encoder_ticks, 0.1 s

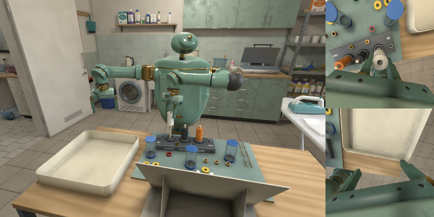R joints 103 73 -86 109 137 -123 55, 424 -385 1092, 1 0 -100, 41 -91 1, 110. L joints 104 12 -90 115 122 -104 111, 360 -21 1064, 14 -6 -99, -42 -91 0, 36. Torso joints 355. Base. Camera 1211 116 1479, -90 -19 -40, -21 98 0
3216,2877,1074,3290,3611,650,2674,110,3232,2186,1019,3358,3435,862,3314,36,355,0,0,2048

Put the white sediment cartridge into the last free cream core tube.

3216,2877,1074,3291,3611,650,2674,110,3223,2185,1012,3360,3419,868,3315,32,355,0,0,2048
